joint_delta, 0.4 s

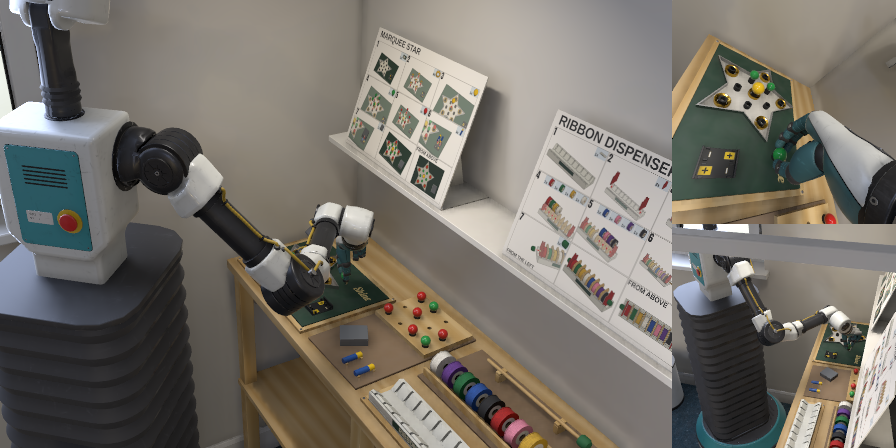R joints -1 41 93 52 -56 -19, 438 -430 88, 0 -2 -100, 95 31 -1, 16, tips 14 31 124, 23 61 126, 6 62 125, -10 42 58, -22 41 52. Torso joints 447. Base. Camera -1188 -743 1160, 85 18 -49, 21 -98 1

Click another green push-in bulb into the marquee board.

R611327487419355353485t500505498i500498499m500496499r500500500l501499501 B500500500
